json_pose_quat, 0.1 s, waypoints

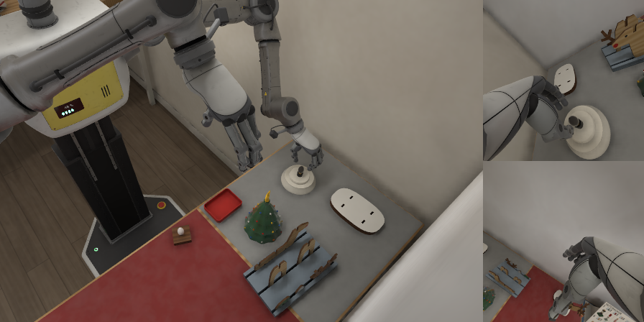R 611 105 650, 0 0 -100, 100 0 0, 104, tips 9 -10 133, 25 112 135, 7 113 135, -11 113 131. L 512 540 115, 0 0 -100, -95 -31 0, 42, tips 14 -22 134, 25 -80 135, 6 -79 135, -11 -80 132. Base. Camera 928 -168 1111, -45 43 -78, 67 74 2
{"right": {"position": [0.611, 0.105, 0.650], "rotation": [0.000, 0.707, 0.707, -0.001], "gripper": 0.104, "thumb": [0.009, -0.010, 0.133], "index": [0.025, 0.112, 0.135], "middle": [0.007, 0.113, 0.135], "ring": [-0.011, 0.113, 0.131]}, "left": {"position": [0.512, 0.540, 0.115], "rotation": [0.002, -0.808, 0.589, 0.001], "gripper": 0.042, "thumb": [0.014, -0.022, 0.134], "index": [0.025, -0.080, 0.135], "middle": [0.006, -0.079, 0.135], "ring": [-0.011, -0.080, 0.132]}, "base": [0.000, 0.000, 0.000]}

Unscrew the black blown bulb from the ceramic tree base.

{"left": {"position": [0.512, 0.540, 0.114], "rotation": [0.002, -0.773, 0.634, 0.001], "gripper": 0.041, "thumb": [0.013, -0.022, 0.134], "middle": [0.006, -0.078, 0.135], "ring": [-0.011, -0.078, 0.132]}, "base": [0.000, 0.000, 0.001]}
